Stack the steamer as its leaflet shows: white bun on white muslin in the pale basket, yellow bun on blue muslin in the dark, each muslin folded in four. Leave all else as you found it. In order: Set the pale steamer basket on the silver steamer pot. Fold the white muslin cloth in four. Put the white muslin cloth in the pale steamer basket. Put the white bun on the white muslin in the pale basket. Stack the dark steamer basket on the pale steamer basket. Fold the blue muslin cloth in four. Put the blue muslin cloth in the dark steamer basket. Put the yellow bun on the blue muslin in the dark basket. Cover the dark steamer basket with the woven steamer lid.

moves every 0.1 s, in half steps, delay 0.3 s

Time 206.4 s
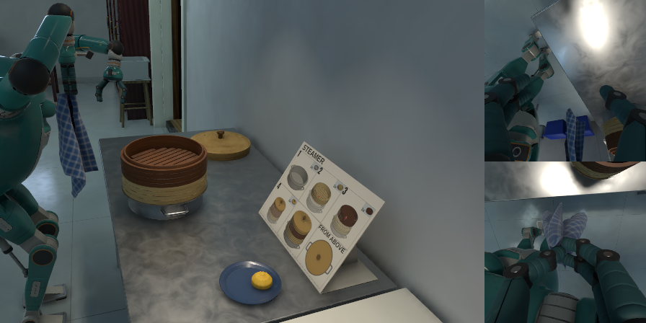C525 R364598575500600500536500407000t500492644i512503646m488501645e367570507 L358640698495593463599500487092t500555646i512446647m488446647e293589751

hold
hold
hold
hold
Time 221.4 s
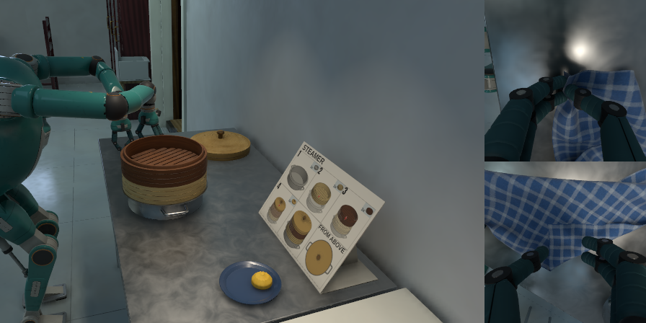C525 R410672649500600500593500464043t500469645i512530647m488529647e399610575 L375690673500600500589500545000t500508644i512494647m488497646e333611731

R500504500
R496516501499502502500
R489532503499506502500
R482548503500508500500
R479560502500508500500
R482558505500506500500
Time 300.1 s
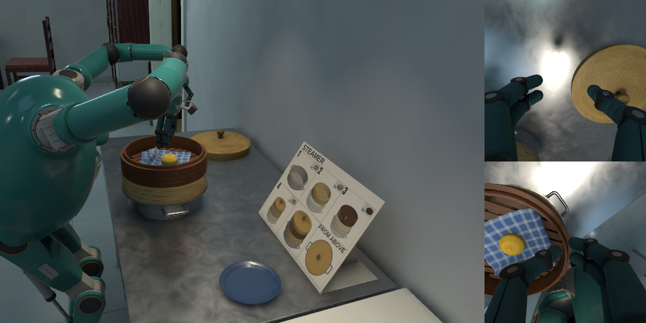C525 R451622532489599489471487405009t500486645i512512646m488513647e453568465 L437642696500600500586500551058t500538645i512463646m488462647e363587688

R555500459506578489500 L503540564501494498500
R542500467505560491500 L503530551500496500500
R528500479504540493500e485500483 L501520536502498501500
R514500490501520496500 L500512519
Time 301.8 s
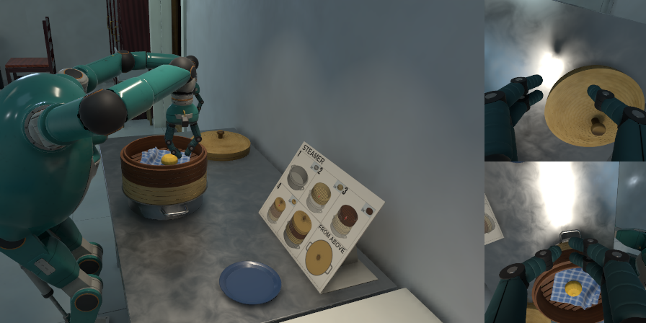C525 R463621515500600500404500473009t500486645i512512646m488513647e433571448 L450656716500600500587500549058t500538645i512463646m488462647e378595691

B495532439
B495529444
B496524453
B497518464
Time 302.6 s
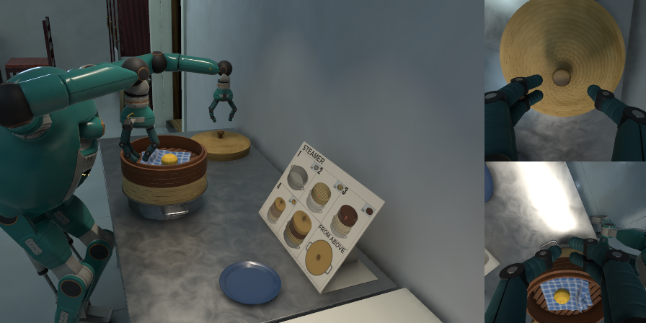C525 R436621503500600500400500506009t500486645i512512646m488513647e385571450 L488656698500600500598500518058t500538645i512463646m488462647e413595697

hold
hold
hold
hold
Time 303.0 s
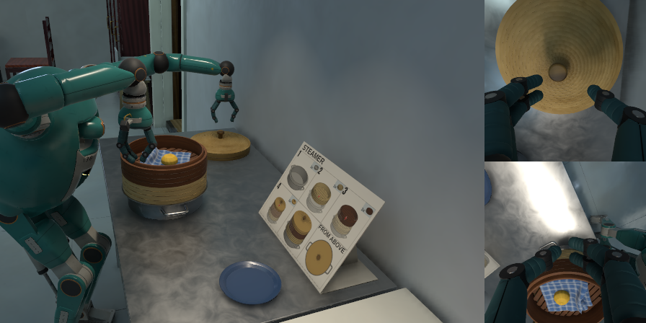C525 R435621502500600500400500507009t500486645i512512646m488513647e382571450 L489656696500600500598500517058t500538645i512463646m488462647e415595697

hold
L494516498
L489532496500498500500
L485548495
L485558493
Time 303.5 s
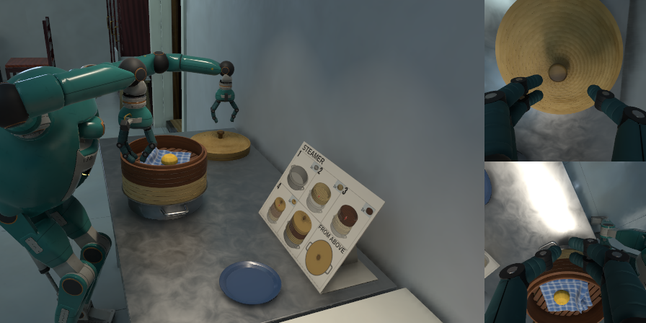C525 R435621503500600500400500507009t500486645i512512646m488513647e382571450 L489656697500600500598500517058t500538645i512463646m488462647e415595697

L489558496
L494550498500498500500
L498540499
L500530500
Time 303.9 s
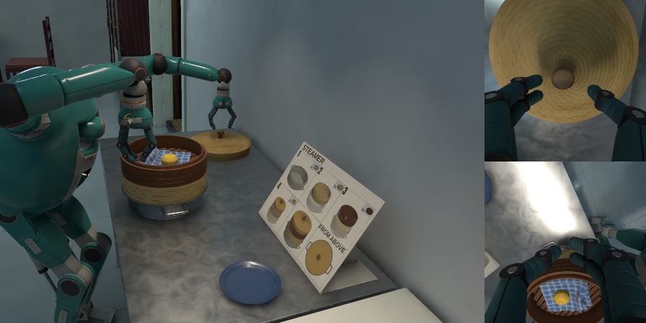C525 R435621503500600500400500507009t500486645i512512646m488513647e382571450 L487666696500600500598500518058t500538645i512463646m488462647e413598699

L500516500
hold
L500500500
hold
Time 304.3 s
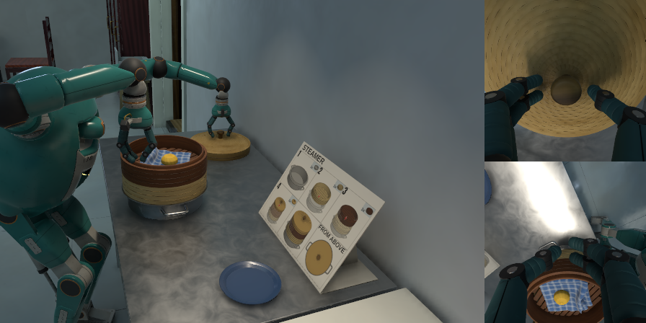C525 R435621503500600500400500507009t500486645i512512646m488513647e382571450 L486675695500600500598500519058t500538645i512463646m488462647e413602699

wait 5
L501500498t500495500i500505500m500505500
hold
Lt500495500m500505500
Lt500495500i500505500m500505500
Lt500495500m500505500
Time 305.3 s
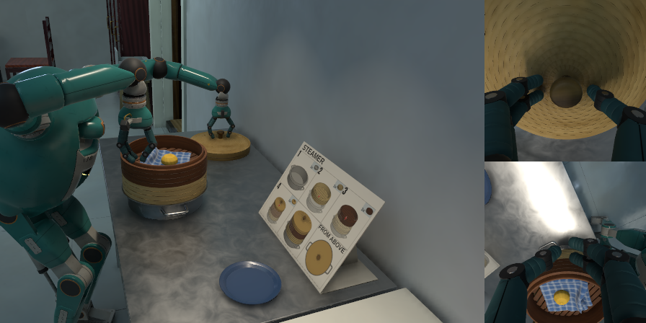C525 R435621503500600500400500507009t500486645i512512646m488513647e382571450 L486676695500600500598500519055t500536645i512465646m488464647e413602699

Lt500495500i500505500m500505500
Lt500495500i500504500m500505500
Lt500495500i500504500m500505500
Lt500495500i500504500m500505500
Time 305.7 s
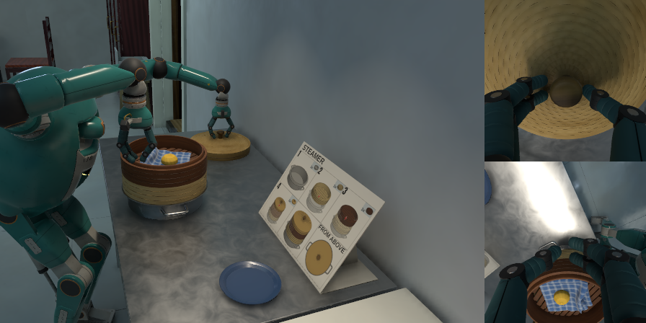C525 R435621503500600500400500507009t500486645i512512646m488513647e382571450 L486676695500600500598500519045t500531645i512469646m488469647e413602699

Lt500495500i500504500m500505500
Lt500495500i500504500m500505500
Lt500495500i500504500m500505500
Lt500495500i500504500m500505500
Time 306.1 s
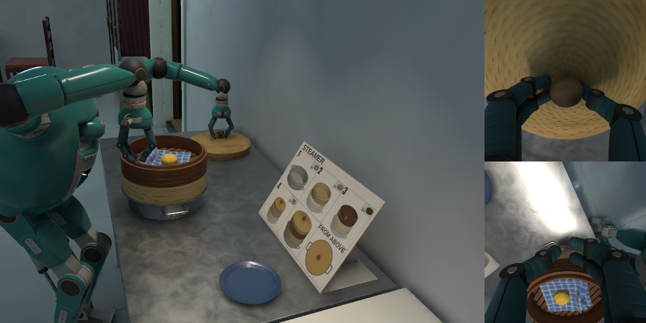C525 R435621503500600500400500507009t500486645i512512646m488513647e382571450 L486676695500600500598500519032t500524645i512475646m488476647e413602699

Lt500498500i500504500m500505500
Lt500501500i500504500m500505500
Li500504500m500505500
Li500504500m500505500
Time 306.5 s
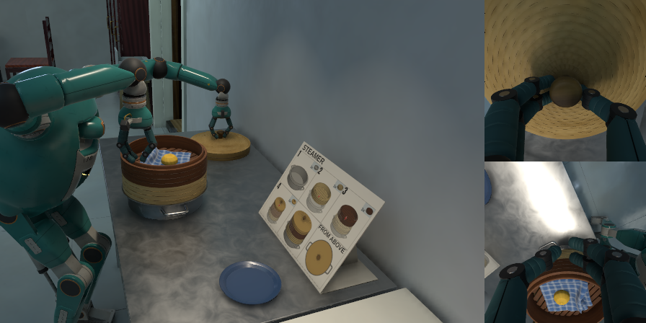C525 R435621503500600500400500507009t500486645i512512646m488513647e382571450 L486676695500600500598500519023t500520646i512479646m488481647e413602699

Li500504500m500505500
Li500504500m500505500
Li500499500m500505500
Lm500505500
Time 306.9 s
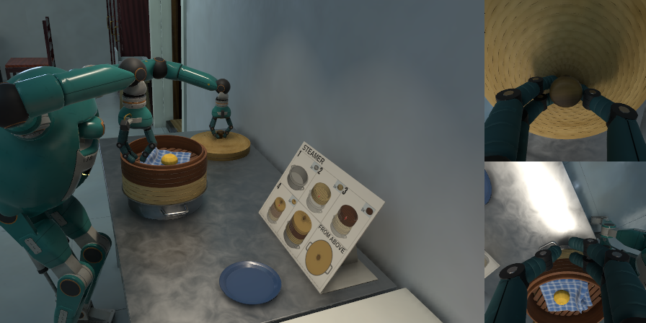C525 R435621503500600500400500507009t500486645i512512646m488513647e382571450 L486676695500600500598500519018t500521646i512483646m488487647e413602699

Lt500499500i500501500m500503500
Lt500489496i500509497m500507496
Lt500479491i500517494m500513493
Lt500473487i500522491m500518490
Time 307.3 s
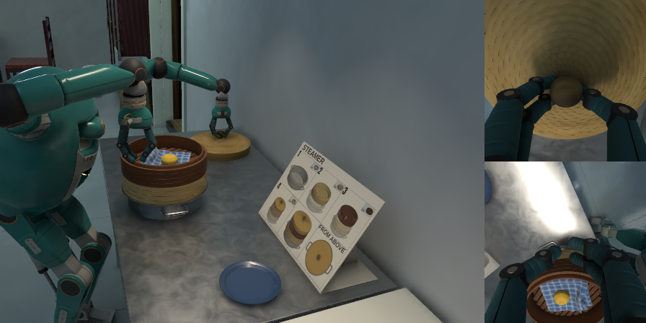C525 R435621503500600500400500507009t500486645i512512646m488513647e382571450 L486676695500600500598500519016t500521646i512483647m488493647e413602699

Lt500476488i500523490m500513493
Li500525489m500510495
Lm500509496
hold
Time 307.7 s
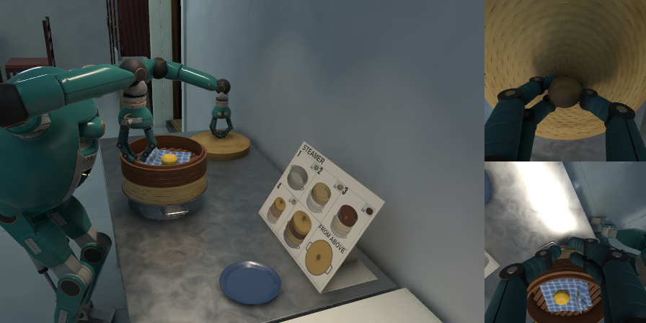C525 R435621503500600500400500507009t500486645i512512646m488513647e382571450 L486676695499600500598501519006t500515644i512484646m488500643e413602699

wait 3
L500496500
hold
hold
Li500526488m500508496
hold
L500494500
L500478500
L499456497
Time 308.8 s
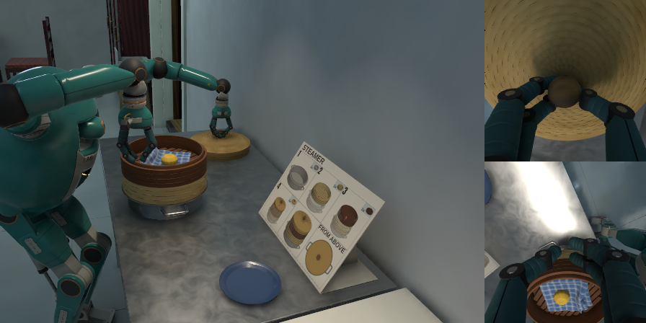C525 R435621503500600500400500507009t500486645i512512646m488513647e382571450 L486676695499600501598501519006t500515644i512484646m488500643e413602699

L496434486m500507497
L491418470i500527487m500506498
L484416451
L478424436
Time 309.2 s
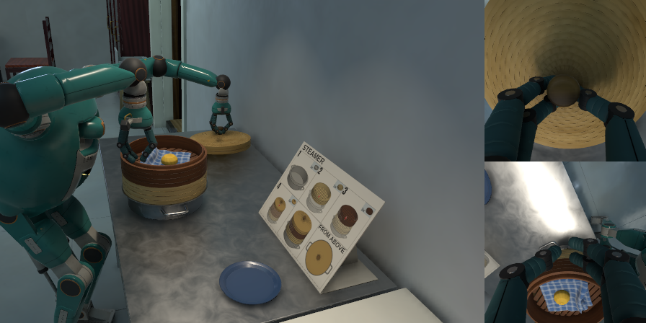C525 R435621503500600500400500507009t500486645i512512646m488513647e382571450 L486669695500600500598500519004t500514643i512484647m488501642e412600700

L476428430
L476426430498500499500t500479490i500528486m500504498
L476428430
L476428430e505470491
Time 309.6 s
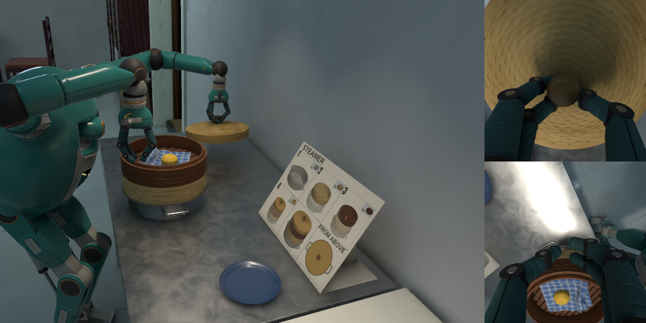C525 R435621503500600500400500507009t500486645i512512646m488513647e382571450 L482652683500600501598500519004t500514643i512484647m488501643e409593701

L476428430
L476428430
L476432430
L479428428
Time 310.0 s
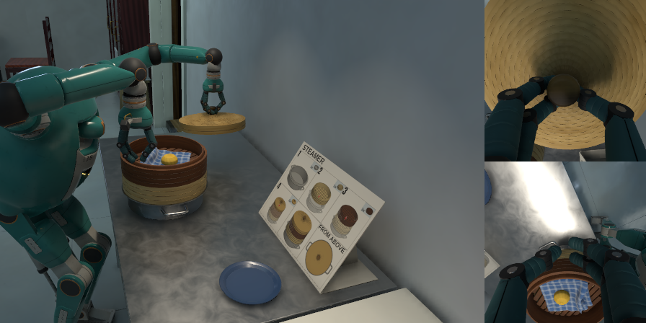C525 R435621503500600500400500507009t500486645i512512646m488513647e382571450 L476636668501600500598499519004t500514644i512484647m488501643e409587700

L475434425i500529485m500504499
L473444420
L471462413e525478466
L469480406e529482463
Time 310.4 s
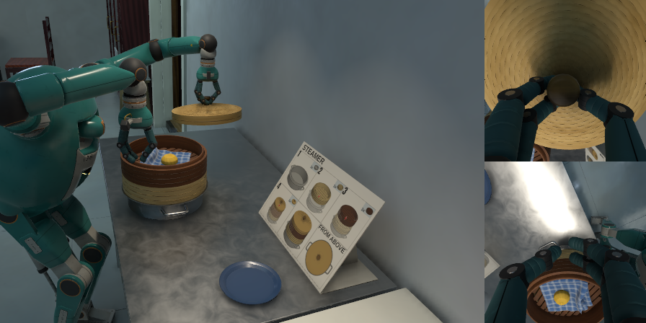C525 R435621503500600500400500507009t500486645i512512646m488513647e382571450 L471621652500600500598499519004t500514644i512484647m488501643e412582696

L467490404e532488460
L466494403e530488459
L466498403
L467498404
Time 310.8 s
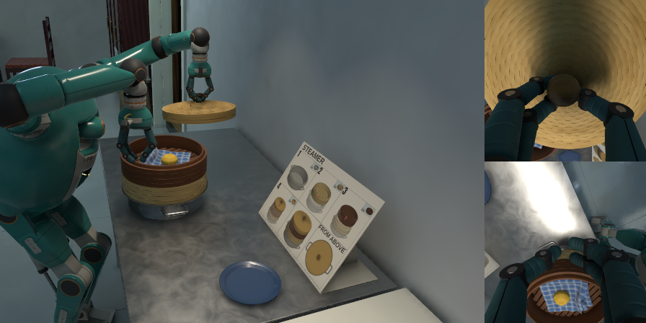C525 R435621503500600500400500507009t500486645i512512646m488513647e383571450 L464615632500600500598500519004t500514644i512484647m488501644e418578689

L467496404
L467498404t500480490i500530484m500503499
L467498404
L467498404
